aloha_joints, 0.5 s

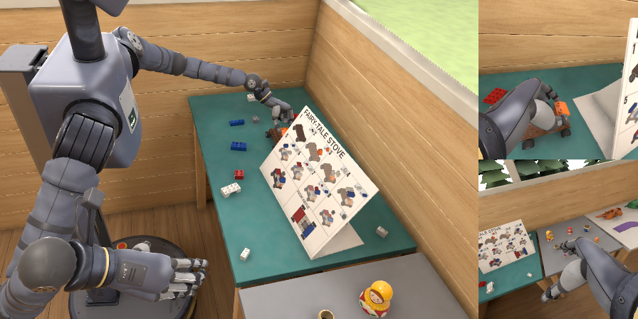R joints -29 38 88 130 -78 98 -142, 260 -441 1142, 30 64 -71, 90 -43 0, 96, tips 15 -12 123, 21 106 124, 4 106 125, -13 107 122, -28 104 102. L joints 34 51 -41 80 80 -34 29, 631 291 879, 12 -65 -75, -98 -19 1, 15, tips 15 -26 124, 15 -67 125, 7 -45 63, -10 -42 56, -22 -41 51. Torso joints 731. Base. Camera 324 -821 1723, 9 74 -67, 100 -7 5
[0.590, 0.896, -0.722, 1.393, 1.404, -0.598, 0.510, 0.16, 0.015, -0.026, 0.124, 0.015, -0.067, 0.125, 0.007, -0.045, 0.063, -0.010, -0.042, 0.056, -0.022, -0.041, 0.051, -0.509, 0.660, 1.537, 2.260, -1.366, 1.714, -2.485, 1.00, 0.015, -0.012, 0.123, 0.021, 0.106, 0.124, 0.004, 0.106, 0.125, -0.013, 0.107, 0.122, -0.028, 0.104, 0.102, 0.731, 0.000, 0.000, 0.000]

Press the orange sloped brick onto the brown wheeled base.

[0.592, 0.844, -0.729, 1.337, 1.423, -0.591, 0.434, 0.00, 0.016, -0.041, 0.120, 0.017, -0.052, 0.121, 0.007, -0.045, 0.063, -0.010, -0.042, 0.056, -0.021, -0.040, 0.052, -0.509, 0.661, 1.536, 2.259, -1.366, 1.714, -2.486, 1.00, 0.015, -0.012, 0.123, 0.021, 0.106, 0.124, 0.004, 0.106, 0.125, -0.013, 0.107, 0.122, -0.028, 0.104, 0.102, 0.731, 0.000, 0.000, 0.000]
